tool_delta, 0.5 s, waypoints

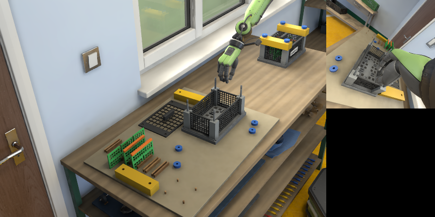R 235 851 1499, -6 100 -3, -71 -6 -70, 19, tips 15 30 125, 24 63 125, 6 64 125, -10 40 66. Base. Camera 1037, -3 55 83, 100 6 0

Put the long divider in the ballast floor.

R500498498500500500499t500500500i500501500m500499500r500500500 B521500500
